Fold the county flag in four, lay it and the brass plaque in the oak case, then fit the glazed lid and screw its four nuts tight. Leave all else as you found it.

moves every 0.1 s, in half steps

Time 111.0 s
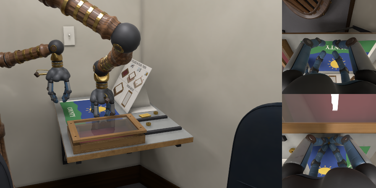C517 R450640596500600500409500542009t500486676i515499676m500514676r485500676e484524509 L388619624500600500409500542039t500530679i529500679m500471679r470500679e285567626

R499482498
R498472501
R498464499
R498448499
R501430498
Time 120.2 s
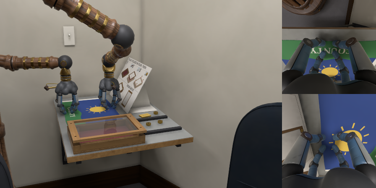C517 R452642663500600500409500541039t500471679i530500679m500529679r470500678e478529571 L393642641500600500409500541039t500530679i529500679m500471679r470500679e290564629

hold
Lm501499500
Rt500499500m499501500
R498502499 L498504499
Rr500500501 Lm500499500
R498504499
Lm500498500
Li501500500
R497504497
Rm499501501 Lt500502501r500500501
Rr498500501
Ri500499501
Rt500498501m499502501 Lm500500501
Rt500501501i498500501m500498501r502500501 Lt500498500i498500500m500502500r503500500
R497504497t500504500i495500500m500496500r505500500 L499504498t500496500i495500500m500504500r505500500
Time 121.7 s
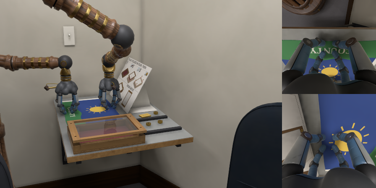C517 R452642663500600500409500541039t500471679i529500679m500529679r471500679e478529571 L393642641500600500409500541040t500529679i530500679m500470679r471500679e290564629

R495504497t500505500i495500500m500495500 L500506500t500495500m500505500r505500500
R494504495t500505500i494500500m500494500r506500500 L502504499t500496500i495500500r505500500
R494504495t500504500i495500500m500495500r505500500 Lt500496500i495500500m500504500r505500500
R495504497t500504500i495500500m500495500r505500500 L501506498t500496500i495500500m500505500r505500500
R493504498t500505500i494500500m500495500r505500500 Li495500500r505500500
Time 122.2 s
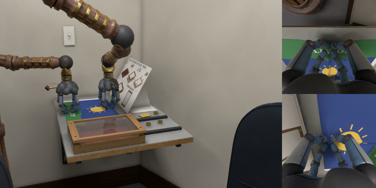C517 R451642663500600500409500541023t500479679i521500679m500521679r480500679e478529571 L394642641500600500409500541024t500521678i521500679m500477679r480500679e291564629

R495504497t500504500i495500500m500495500r504500500 L500504500t500497500i495500500m500504500r504500500
R495504497t500504500i495500500m500495500r504500500 L500504500t500497501i495500500m500505500r504500500
R495504497500500500500t500504500i494500500m500495500r504500500 L500506500t500497501i495500500r505500500
Rt500504500i494500500m500495500r504500500 L499506498t500496500i495500500m500505500
R497504497t500504500i494500499m500495500r504500500 Lt500496500i495500500m500505500r505500500
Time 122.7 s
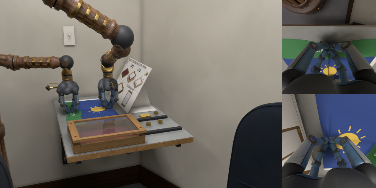C517 R450642663500600500409500541011t500485678i514500679m500515679r486500679e477529571 L395642642500600500409500541015t500516678i515500679m500481679r485500679e292563629

Rt500504500i494500499m500495500r504500500 L498506499t500496500i495500500m500505500r505500500
Rt500505500i494500499m500499499r505500500 Lt500496500i495500500m500505500r505500500
Rt500504500i493500499m500500499r506501500 Lt500495500i494500500m500506500r501501500
R499506498t500502498i495500497m500496498r503500498 Lt500494499i495500499m501506499
R499506498t500511494i483499490m500482492r515500491 L498506499t500499499i498500499m501505499
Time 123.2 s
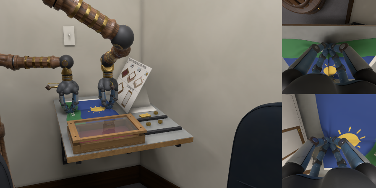C517 R450642662500600500409500541009t500487680i512501681m500515680r488500680e477529571 L395642642500600500409500541008t500513680i512499681m499485681r486499680e292563629

Rt500519488i471499481m500470483r526499482 Lt500489494i484500491m501515492r516501492
R499504498t500524485i464499475m500464476r534500476 Lt500481489i472501482m501526483r528501484
Lt500475484i464500474m501534475r535501475
hold
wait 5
R499492498 L495494497
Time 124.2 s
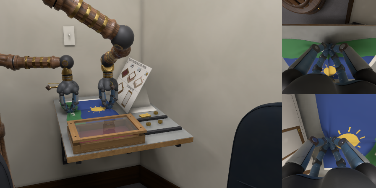C517 R450642662500600500409500541005t500487679i511501680m500512680r489500679e478529571 L395642642500600500409500541003t500511679i510500680m498488679r489498679e292563629

R499482498 L495482497
R499474498 L495474497
R498470499i465499474 L495470497
R498468499 L495472497
R499472498 L498474499
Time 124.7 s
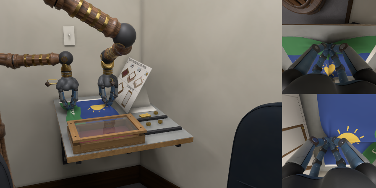C517 R450637662500600500409500541005t500487679i511501680m500512680r490499679e480527569 L395637641500600500409500541004t500511679i510500680m498488679r489498679e291563630

R500484500 L498484499
hold
hold
hold
hold
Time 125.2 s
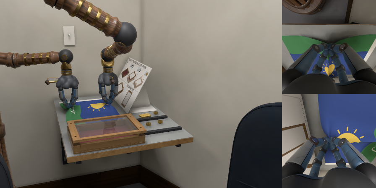C517 R451634663500600500409500541005t500487679i511501680m500512680r490499679e480526569 L395634642500600500409500541003t500511679i510500680m498488679r489498679e291563631

hold
Lr531499478
hold
hold
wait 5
R503474489 L501476489501500498500
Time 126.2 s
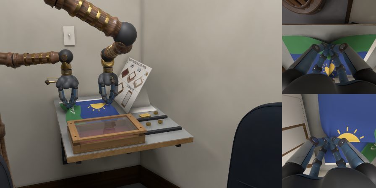C517 R451634663500600500409500541005t500487679i511501680m500512680r490499679e480526569 L395634641500600500409500541003t500511679i510500680m498488679r491500678e291563631

R508450477 L504452478504500493500
R515434460e532464461 L510436457506500486500
R518426442e537458449 L515428441507500483500
R522420435e538456438 L518422436507500481500
R523420432e535456435 L519422433506500479500
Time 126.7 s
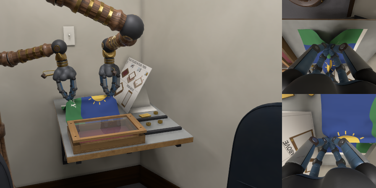C517 R455617651500600501409500541005t500487679i511501680m500512680r490499679e489516556 L399617630513599505409510541003t500511679i510500680m498488679r491500678e287566627

R524420434e531454436 L519422433508500479500
R524420434e526454436 L521422433508500479500
R525422430e523454432 L523424430508500479500
R525428425e520454427 L523428426508500479500
R528438420e513458421 L526440419507500483500
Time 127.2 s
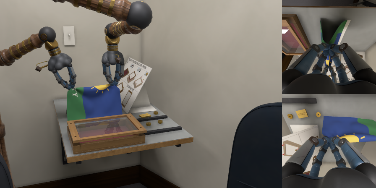C517 R462596632500600501409500541005t500487679i511501680m500512680r490499679e496504535 L406596611533594512413525542003t500511679i510500680m498489679r491500678e288569622

R531450415e507464414 L528454414505502488500
R531466411e502468410 L531468411502502493500
R531478411e495472409 L531478411501500496500
R531488411e490476405 L531488411
R531494409e484478407 L531494409
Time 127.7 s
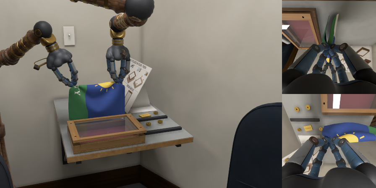C517 R470588611500600501409500541005t500487679i511501680m500512680r490499679e495495509 L414588590538591514415529543003t500511679i510500680m498489679r491500678e303567617

R531496409e480476406 L530496407
R531496411 L531496411
R527498418e478466427 L527500418
R522502435e490440455 L520502435498502501500
R504510480e514430512 L505510482497500503500
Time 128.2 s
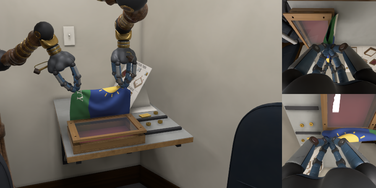C517 R479588587500600500409500541005t500487679i511501680m500512680r490499679e490485488 L423588566537592515414528543003t500511679i510500680m498489679r491500678e319564611

R487520527e526464553 L488522529497500505500
R480524550e523508562 L480526552495500506500
R478524551e516526554 L478526551495502506500
R478526544 L479528546496502507500
R478530544 L479530546498500507500
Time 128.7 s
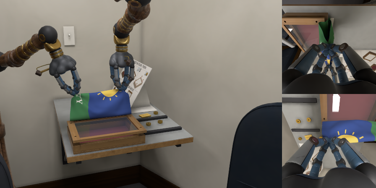C517 R476594596500600500409500541005t500487679i511501680m500512680r490499679e495485503 L420594575533594511413525543003t500511679i510500680m498489679r491500678e311567613

R478534551 L478534551498500507500e471504515
R474540560 L476540558499500509500
R473546563e500560563 L476546564497500509500
R474550560e494568556 L475550562495500512500
R475552556 L476554558496500514500
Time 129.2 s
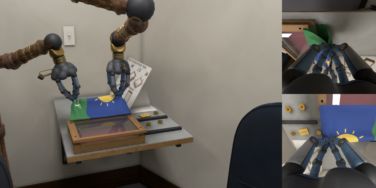C517 R470605611500600499409500541005t500487679i511500680m500512680r490499679e496499519 L414605590525596508412519543003t500511679i510500680m498489679r491500678e301569616

R475556556 L477558555496498514500
R475558556 L477560555496498514500
R475560556 L478558557496500514500
R476560558 L478558559494500514500r531500477
R476558558 L476560559495500516500
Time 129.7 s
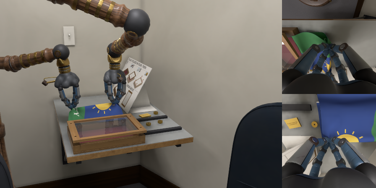C517 R463624629499600499409500541005t500487679i511500680m500512680r490499679e493513538 L407624608510599503409508541002t500511679i510500680m498489679r491500679e297569619

R476556558 L476558558495500516500
R476552558 L476552558495500512500e508482525
R475540556 L476540558498500507500e499486523
R475526556 L476528558
R475520556 L475520556500500500500
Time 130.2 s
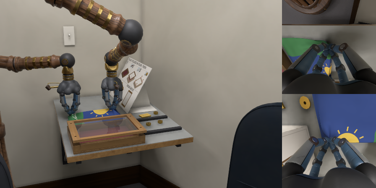C517 R457637645500600499409500541005t500487679i511500680m500512680r490499679e486523555 L401637624500600500409501541002t500511679i510500680m498489679r491500678e296566623

R475516556 L475516556
R476514553 L478514553
R480510546e480508550 L480512546
R489506526 L487506527
R495500506
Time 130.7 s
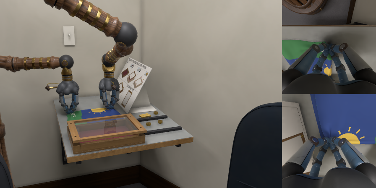C517 R453641658500600499409500541005t500487679i511500680m500512680r490499679e481526568 L396641637500600499409501542002t500511679i510500680m498489679r491500679e292566626

hold
hold
hold
hold
R498498501
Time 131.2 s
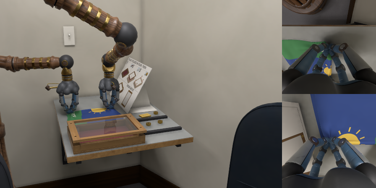C517 R453641658500600500409500541005t500487679i511500680m500512680r490499679e481526567 L396641637500600500409500541002t500511679i510500680m498489679r491500679e292566626

R498498501
hold
hold
R503472489 L500474487
R506446477 L506448477
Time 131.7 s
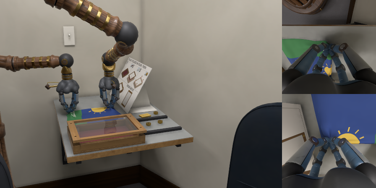C517 R453637656500600500409500541005t500487679i511500680m500512680r490499679e482525566 L397637635501600500409501541002t500511679i510500680m498489679r491500679e292566626

R510430470 L510430470
R512426465e530460468 L510426464
R515424460e531456463 L511426459501500496500
R515426454e528458456 L513428454503500491500
R517428447e527460446 L515432445506500486500
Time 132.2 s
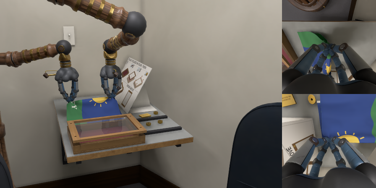C517 R457618646500600501409500541005t500488679i511500680m500512680r490499679e490514554 L401618625506600502409505541002t500511679i510500680m498489679r491500679e294565626

R520430442e526458442 L517434438509500481500
R521432439e524458441 L518436436508500479500
R521432437e521456439 L518436436508500477500
R523434437e517456438 L518436436508502477500
R523436437e514456435 L518438436508502477500
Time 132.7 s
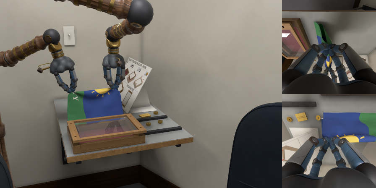C517 R463600629500600501409500541005t500488679i511500680m500512680r490499679e496502536 L407600608527596510412520543002t500511679i509500679m498489679r491500679e292568621

R522442435e509460434 L519444433509500476500
R523448432e506460431 L521452431508500479500
R522458435e503462434 L519460433504500486500
R521470439 L519470438
R520478442 L522480441
